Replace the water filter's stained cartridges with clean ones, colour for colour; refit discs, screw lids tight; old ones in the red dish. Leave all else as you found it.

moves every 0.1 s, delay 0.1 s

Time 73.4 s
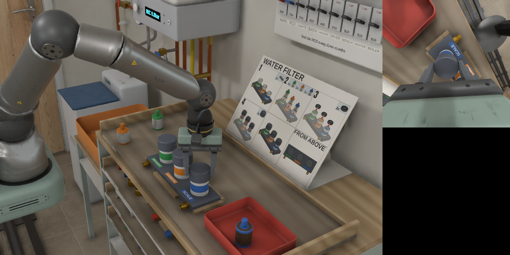C528 R507665495500600500400500503058e432563471

R500500500500501500490
R500500500500504500490
R500500500500525500490
R500500500500548500500e500492516
R500500500500557500500
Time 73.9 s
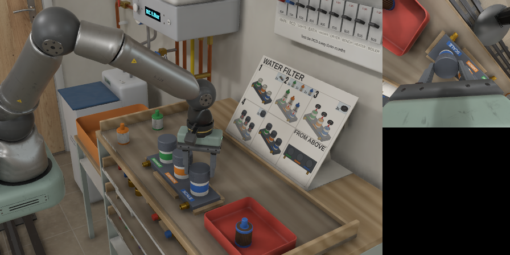C528 R507665495500600500408500540058e432561475

R500500500500558500500
R500500500499559500500e502492519
R500500500499559500500
R500500500500558500500
R501500500500559500500
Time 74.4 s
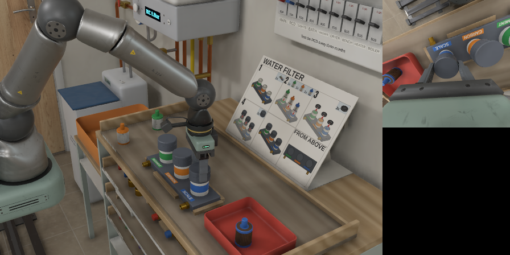C528 R507666495500600500496500600058e432556485

R501500500500559500500
R501500500500559500500e502497515
R500500500500558500500
R500500499500558500500
R500500499500559500500
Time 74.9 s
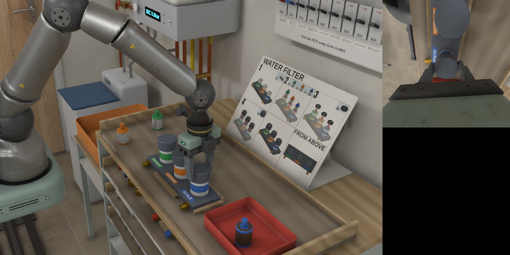C528 R507666495500600500593500537058e433554495

R500500499500559500500
R500500499500559500500e502500513
R500500499500559500500
R500500499500558500500
R500500499500556500500
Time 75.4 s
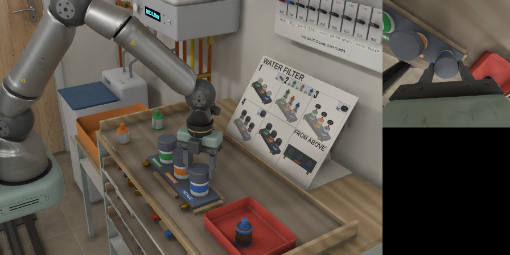C528 R507666495500600500581500441058e434554504

R500500499500548500500
R499500499500537501500
R499500499500528500500e501500504
R499500500500522500500
R500500500500513500500
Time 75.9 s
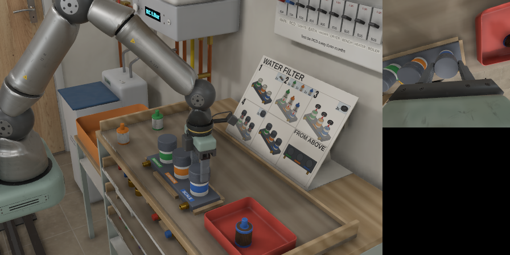C528 R507666495500600500528500404058e435554508

hold
R500500500500502500500
hold
R500500500500501500517
hold
hold
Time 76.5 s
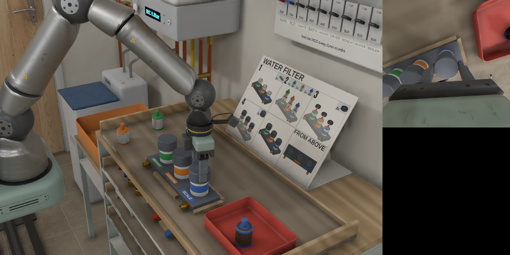C528 R507666495500600500524500403074e435554509

R500500500500501500500
R500499500
R500492500
R500483501
R497476506500498500500
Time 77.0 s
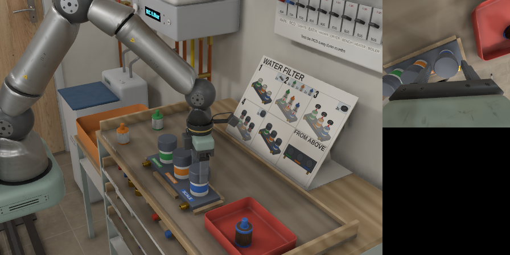C528 R507663495500600500523500403074e433553509

R492473514500496500500
R484480527500493500500
R478491537500491500500
R479498538500490501500
R482501532500492501500
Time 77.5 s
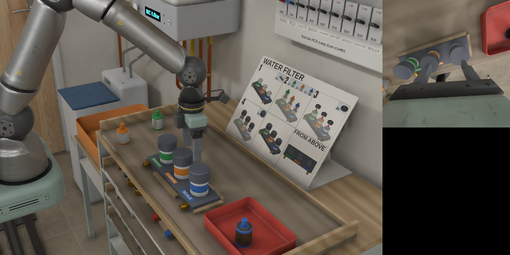C528 R500654508500600500535500406074e422546514

R489503520500495500500
R495503509
R498502503
hold
hold
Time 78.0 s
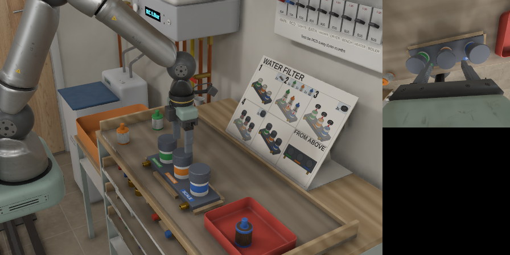C528 R495655516500600500541500409074e420545515

hold
hold
R500507499500499500500
R500515499
R500521500
R499523500
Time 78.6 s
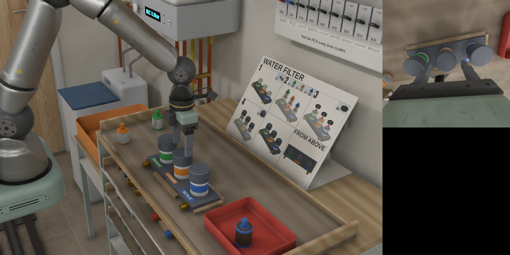C528 R495660515500600500541500409074e423547516

R499518500e510505497
R500510500
R500504500
R500501501500500500460
R500500500500500500460
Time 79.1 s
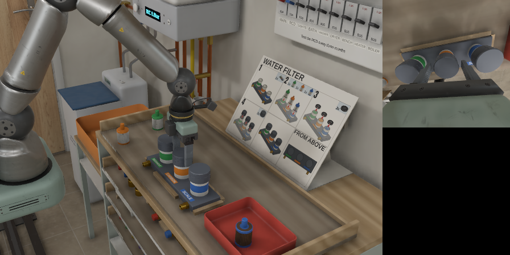C528 R495666516500600500541500409064e426548515

R500500499500500500460
R500500500500500500490
R500500500500496500490
R500500500500475500490
R500500500500453500500
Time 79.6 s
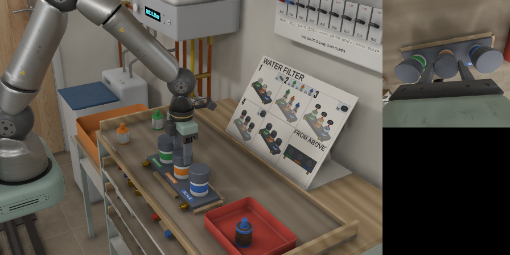C528 R495666515500600500564500423058e426548514

R500500500500443500500
R500500500500441500500
R500500500500441500500
R500500500500441500500e501502484
R500500500500441500500
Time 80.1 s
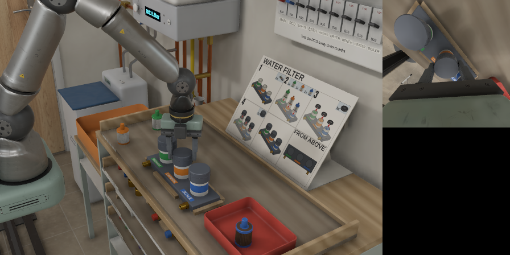C528 R495666515500600500599500513058e426549507

R500500500500442500500
R500500500500441500500
R500500500500441500500e502502484
R500500500500442500500
R500500500500442500500
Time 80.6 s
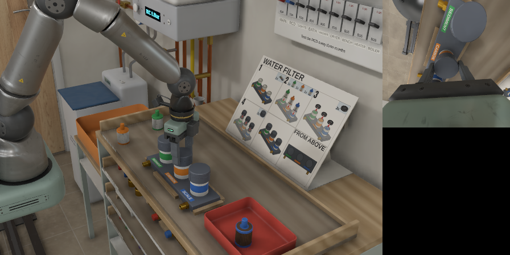C528 R495666515500600500532500595058e427550499

R500500500500441500500
R500500500500441500500e502505482
R500500500500441500500
R500500500500441500500
R500500500500441500500e502507480
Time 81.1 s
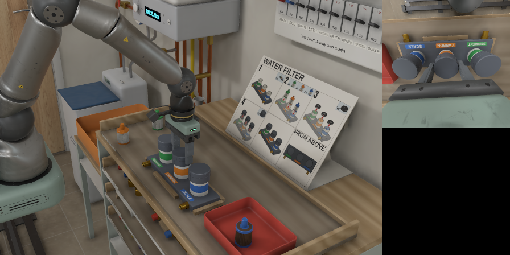C528 R495666516500600500428500570058e428552490

R500500500500442500500
R500500500500442500500
R500500500500441500500e503510477
R500500500500441500500
R500500500500442500500
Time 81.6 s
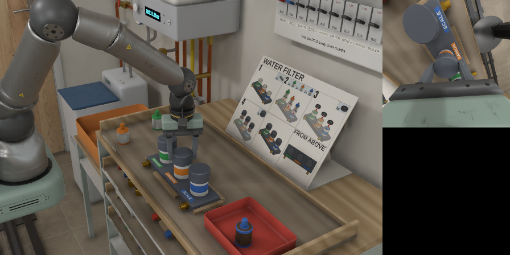C528 R495666516500600500406500466058e430557478

R500500500500441500500e504516474
R500500500501445500500
R500500500501466500500
R500500500500488500510
hold
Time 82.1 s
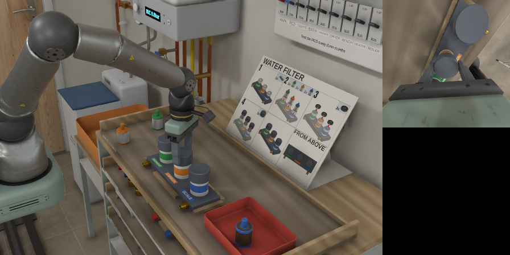C528 R495666516500600500455500411059e431563469

hold
hold
R500500500500505500500
R500500500500525500500
R500500500500547500500
